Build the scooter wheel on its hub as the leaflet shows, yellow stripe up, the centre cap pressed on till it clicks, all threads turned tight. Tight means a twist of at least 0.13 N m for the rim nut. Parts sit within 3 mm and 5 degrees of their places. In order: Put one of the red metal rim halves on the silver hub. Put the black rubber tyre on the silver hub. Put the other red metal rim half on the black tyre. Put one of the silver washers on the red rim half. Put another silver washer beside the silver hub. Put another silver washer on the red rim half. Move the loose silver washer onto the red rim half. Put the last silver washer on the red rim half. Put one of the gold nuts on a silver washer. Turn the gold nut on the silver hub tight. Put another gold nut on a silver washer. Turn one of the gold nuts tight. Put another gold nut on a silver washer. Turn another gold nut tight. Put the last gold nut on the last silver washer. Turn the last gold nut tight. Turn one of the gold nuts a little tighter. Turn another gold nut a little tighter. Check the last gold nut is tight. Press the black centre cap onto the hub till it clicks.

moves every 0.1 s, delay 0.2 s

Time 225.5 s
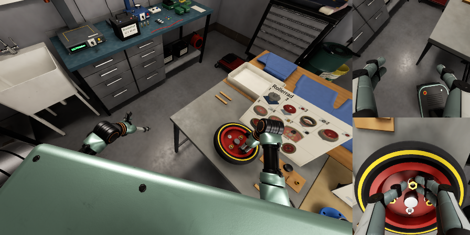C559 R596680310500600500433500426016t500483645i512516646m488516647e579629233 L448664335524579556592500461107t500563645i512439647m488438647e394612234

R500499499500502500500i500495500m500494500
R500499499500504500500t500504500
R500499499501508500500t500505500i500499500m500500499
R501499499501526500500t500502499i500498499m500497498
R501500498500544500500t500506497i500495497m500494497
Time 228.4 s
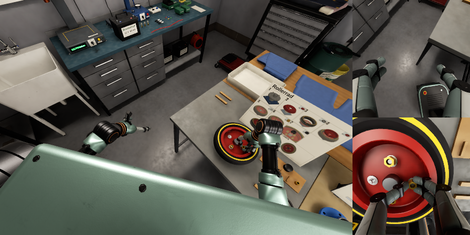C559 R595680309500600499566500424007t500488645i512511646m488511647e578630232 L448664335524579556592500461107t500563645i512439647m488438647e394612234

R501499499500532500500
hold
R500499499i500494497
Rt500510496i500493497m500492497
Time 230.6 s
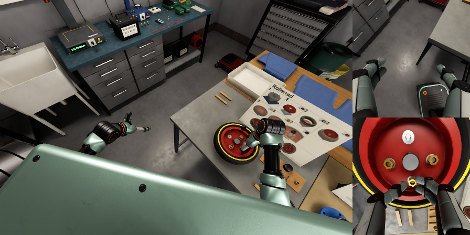C559 R595677308500600500565500576016t500483645i512516647m488516647e579629231 L448664335524579556592500461107t500563645i512439647m488438647e394612234

R501499499500445500500
R501500499500445500500
R502500499500445500500
R502499500500445500500
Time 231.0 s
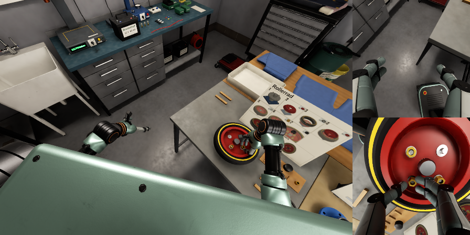C559 R596677308500600500497500600016t500483645i512516647m488516646e580629231 L448664335524579556592500461107t500563645i512439647m488438647e394612234

R501499500500444500500
R501499500500445500500
R501499500500445500500
R500500500500444500500
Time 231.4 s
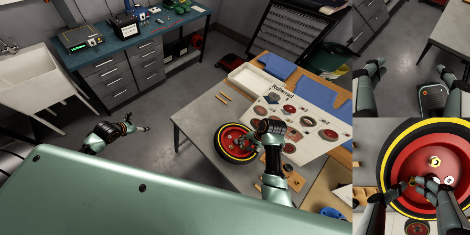C559 R596677309500600500423500564016t500483645i512516647m488516646e580629231 L448664335524579556592500461107t500563645i512439647m488438647e394612234

R500501500500445500500
R500503501500444500500
R500505501501445500500
R499506500501447500500
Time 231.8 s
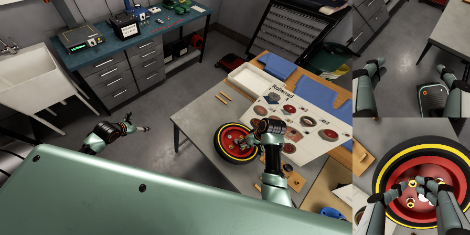C559 R597678309500600500401500485016t500483645i512516647m488516646e580629232 L448664335524579556592500461107t500563645i512439647m488438647e394612234

R499504499500466500500
R500501499500487500500
hold
hold
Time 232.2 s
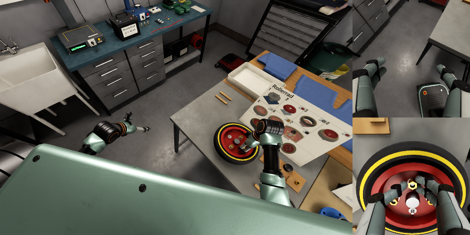C559 R596680310500600500428500431016t500483645i512516647m488516646e580629232 L448664335524579556592500461107t500563645i512439647m488438647e394612234

R500499499500501500500t500503500i500497500m500497500
R500499499500502500500t500505500i500495500m500496500
R500499499500504500500i500495500m500496500
R500499499500508500500t500505500i500495500m500501500
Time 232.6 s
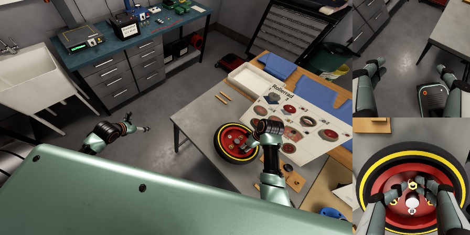C559 R596680310500600500428500431014t500484645i512515647m488516646e580629232 L448664335524579556592500461107t500563645i512439647m488438647e394612234

R501499499500526500500t500503499i500497499m500498499
R501500498500545500500t500508496i500493497m500493497
R500500498500552500500t500510495i500491496m500491497
R500499498500554500500t500511495i500491496m500491497
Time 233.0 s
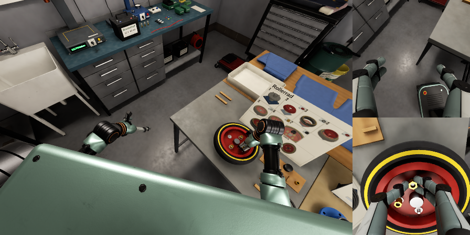C559 R597680309500600500411500455009t500487646i512513647m488515646e580629232 L448664335524579556592500461107t500563645i512439647m488438647e394612234

R500499498500555500500t500512495i500490496
R499499498500554500500t500513494i500489496m500491497
R499499498500555500500t500514493i500489495
R499499498500554500500t500515493i500488495m500490496
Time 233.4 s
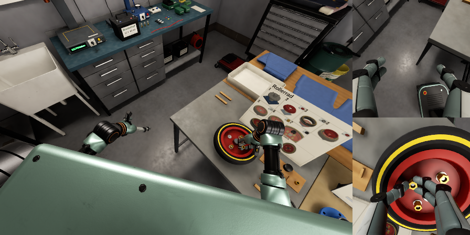C559 R597680309500600500406500535006t500488645i512512646m488512646e580629232 L448664335524579556592500461107t500563645i512439647m488438647e394612234

R499499499500554499500i500489495
R499498499500555499500
R499498499500555500500
R499499499500554500500
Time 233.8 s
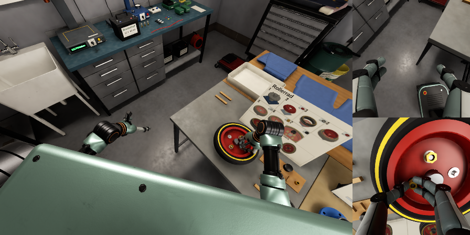C559 R596680308500600500463500593006t500489645i512511646m488512646e579629231 L448664335524579556592500461107t500563645i512439647m488438647e394612234

R499499500500555500500
R499498500500555500500
R499498500500555500500
R500498500500554500500
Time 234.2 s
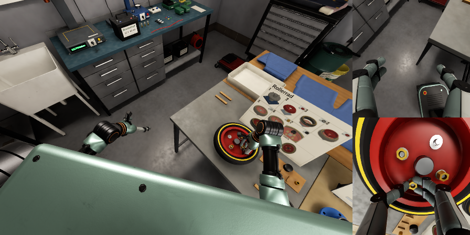C559 R595680308500600500544500590006t500489645i512511646m488512646e579630231 L448664335524579556592500461107t500563645i512439647m488438647e394612234

R500498500500554500500
R500498500500554500500
R500498500500555499500
R501498500500554499500
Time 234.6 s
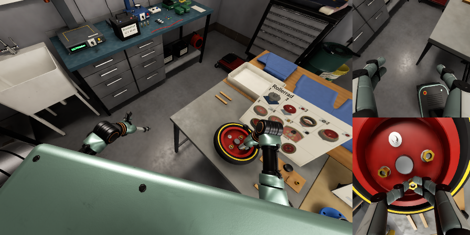C559 R595680309500600500596500528006t500489645i512511646m488512646e579630231 L448664335524579556592500461107t500563645i512439647m488438647e394612234

R501498500500555500500
R501499500501555500500
R501499499501554500500
R501498499501550501500
